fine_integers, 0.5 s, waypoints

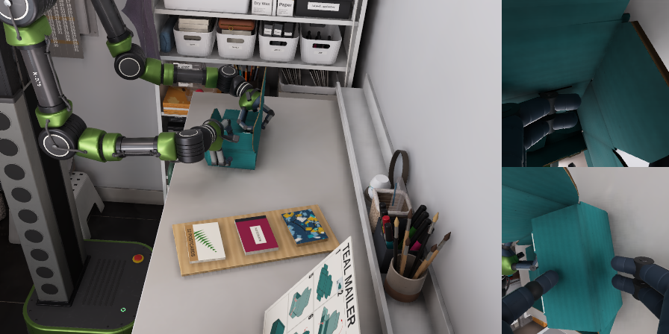R 544 -69 73, 39 55 -74, -13 -76 -63, 57, tips 0 -38 136, 12 35 136, -12 36 136. L 630 124 23, 24 -78 -58, 93 2 36, 19, tips 0 22 131, 12 -13 129, -12 -15 130. Base. Camera 608 -1318 923, 0 81 -59, 100 3 5
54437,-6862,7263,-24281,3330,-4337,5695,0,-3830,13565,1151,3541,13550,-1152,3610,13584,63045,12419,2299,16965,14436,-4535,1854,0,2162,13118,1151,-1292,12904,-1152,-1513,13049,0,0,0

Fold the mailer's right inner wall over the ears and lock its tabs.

51149,-7082,7201,-24678,6620,-2275,5791,0,-3869,13616,1151,3566,13558,-1152,3607,13566,62792,12401,1477,16988,14315,-4467,354,0,1476,12861,1152,-1337,13012,-1152,-1543,13067,-3,4,-1
